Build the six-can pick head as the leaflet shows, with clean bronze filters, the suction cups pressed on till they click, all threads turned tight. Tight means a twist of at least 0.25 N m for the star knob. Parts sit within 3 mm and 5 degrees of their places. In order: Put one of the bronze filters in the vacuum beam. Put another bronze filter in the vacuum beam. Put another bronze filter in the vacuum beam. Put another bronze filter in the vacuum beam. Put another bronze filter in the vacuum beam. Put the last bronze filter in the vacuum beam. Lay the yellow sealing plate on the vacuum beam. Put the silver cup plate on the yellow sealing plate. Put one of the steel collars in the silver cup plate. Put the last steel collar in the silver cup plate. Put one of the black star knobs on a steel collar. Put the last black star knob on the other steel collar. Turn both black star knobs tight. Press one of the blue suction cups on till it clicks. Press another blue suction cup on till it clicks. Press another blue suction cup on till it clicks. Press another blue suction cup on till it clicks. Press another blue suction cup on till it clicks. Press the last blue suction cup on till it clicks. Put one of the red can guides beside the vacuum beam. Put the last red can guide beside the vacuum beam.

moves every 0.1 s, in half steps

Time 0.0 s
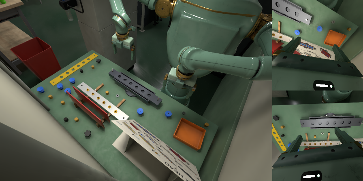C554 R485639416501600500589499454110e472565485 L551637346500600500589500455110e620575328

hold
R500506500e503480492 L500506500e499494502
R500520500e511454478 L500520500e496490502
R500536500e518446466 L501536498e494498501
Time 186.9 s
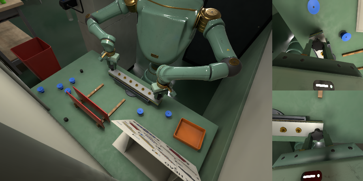C554 R462677429500600500413500549034e424624491 L539677365500600501402500479034e609608363

R496500500498622499500 L499500497497624501500
R495500502497620501500 L499500497497620501500
R495500502497622501500 L497500496497622501500
R494500503497620501500 L497500496497622501500
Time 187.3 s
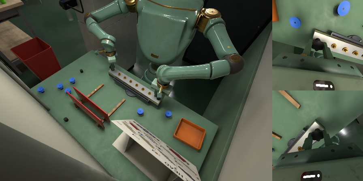C554 R462678428500600500482500598034e424621490 L539678365500600501422500562034e608603362

R494500503497620501500 L497500498496622503500
R493500505497622501500 L497500498496624503500
R493500505497620501500e498496508 L497500498499622502500
R494500506497622501500 L497500498499622502500
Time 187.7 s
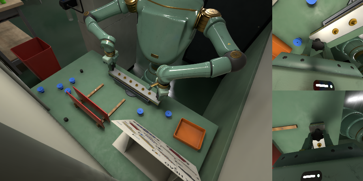C554 R462678428500600501563499578034e423620489 L539678365500600501497499600034e606597362

R493500508497622501500 L498500499499622502500
R495500509499620502500 L498500499499622502500
R495500509499618502500 L498500499499622502500
R497500510499620502500 L497500501499622502500
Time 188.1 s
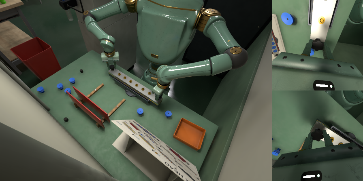C554 R461678428501600500600500501034e422618489 L539678365500600501575499566034e604593362

R497500510499620502500 L497500501499622502500
R499500511500620500500 L497500501499620502500
R500500509500620500500 L497500501499622502500
R501500510500620500500 L497500501499624502500
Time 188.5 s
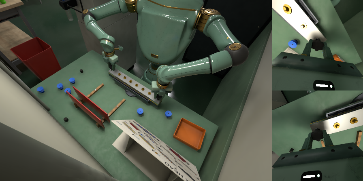C554 R461678428500600500565500424034e422616489 L539678365500600500599500485034e602589362

R502500508498620499500 L497500501499622502500
R502500508498620499500 L497500501499622502500
R503500506498596499500 L500500500499598502500
R503498506498552499500 L500500500499554502500
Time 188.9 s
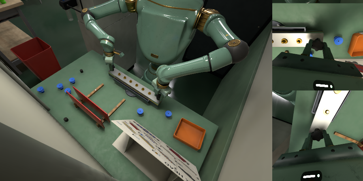C554 R461678428500600500490500401034e421614489 L538678365500600500557500418034e600585362

hold
hold
hold
R501498503500500500500
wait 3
R500500500500500500500
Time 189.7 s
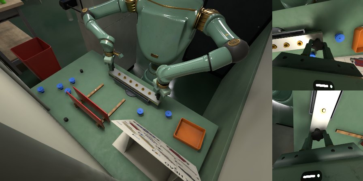C554 R461678428500600501481501402034e421614489 L538678365500600500550500414034e600585362

L500500500
hold
hold
R502500501500500500514 L500500500499500502514
hold
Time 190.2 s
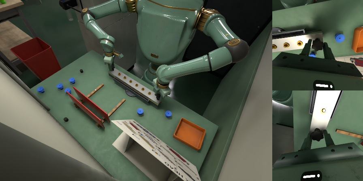C554 R461678428500600501481501402048e421614488 L538678365500600500550500414048e600585362

hold
R500498500
R500498500500490500500 L500498500502492501500
R501498503500448500500 L500498500502452501500
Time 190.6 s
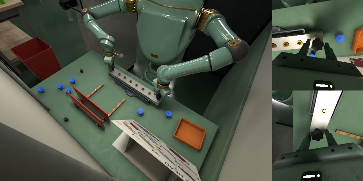C554 R461678428500600501488501401048e421614488 L538678365500600500555501417048e601585362

R503500504500406500500 L499500502500408500500
R503500504500386500500 L501500503500386500500
R501500503500380500500 L502500501500380500500
R499498502500380500500 L500498500502380501500
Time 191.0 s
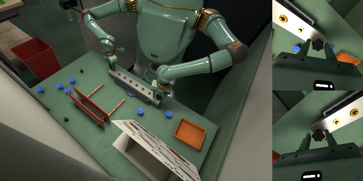C554 R461678429500600500555500417048e422615489 L538678365500600500596500472048e602588362

R500498500502378501500 L500500500502378501500
R500498500502380501500 L500500500500380500500
R502500501502380501500 L500500500500380500500
R502500501502380501500 L499498502500382500500
